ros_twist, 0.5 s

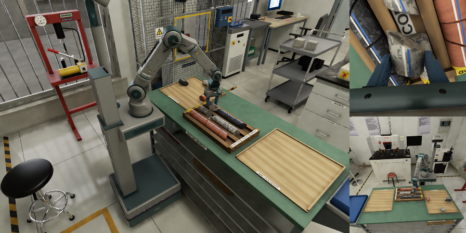R 483 -221 115, 0 0 -100, -97 26 0, 49. Base. Camera -337 -1059 886, 42 68 -60, 84 -54 -1

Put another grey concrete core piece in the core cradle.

twist: {linear: {x: 0.010, y: -0.071, z: 0.001}, angular: {x: 0.01, y: 0.01, z: 0.57}}
gripper: {position: 0.038}
cmd_vel: {linear: {x: 0.000, y: 0.000}, angular: {z: 0.000}}
